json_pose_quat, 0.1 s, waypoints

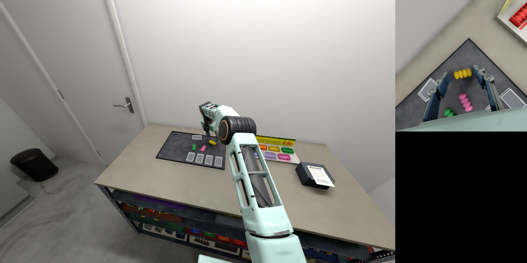R 750 178 65, 30 -17 -94, -50 -87 -1, 68. Base. Camera 6 151 665, 79 15 -60, 19 -98 0
{"arm": {"position": [0.750, 0.178, 0.065], "rotation": [0.043, 0.951, -0.255, 0.170], "gripper": 0.068}, "base": [0.000, 0.000, 0.000]}

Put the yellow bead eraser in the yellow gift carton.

{"arm": {"position": [0.750, 0.179, 0.064], "rotation": [0.044, 0.950, -0.256, 0.171]}, "base": [0.000, -0.001, 0.000]}
